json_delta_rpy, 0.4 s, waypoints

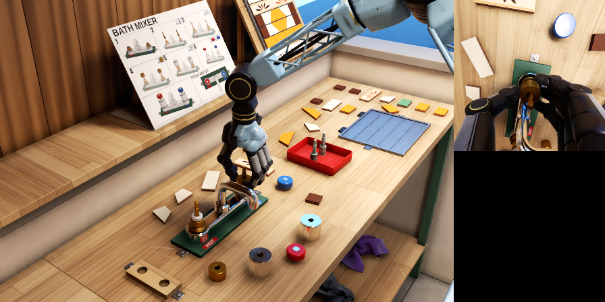R 758 -162 85, 0 0 -100, -99 -11 0, 34, tips 0 -28 175, 30 19 175, 0 30 178, -30 19 175. Camera 111 793 820, 52 -70 -49, -81 -59 -2

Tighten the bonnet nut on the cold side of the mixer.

{"arm": {"position": {"x": -1.2, "y": -0.2, "z": 0.8}, "rotation": {"roll": 0.0, "pitch": 0.1, "yaw": -43.8}, "grip": 0.13, "thumb": {"thumb_x": 0.0, "thumb_y": 19.1, "thumb_z": -6.7}, "index": {"index_x": 0.0, "index_y": -3.8, "index_z": -0.1}, "middle": {"middle_x": 0.0, "middle_y": -17.7, "middle_z": -4.8}, "ring": {"ring_x": 0.0, "ring_y": -3.6, "ring_z": -0.5}}}
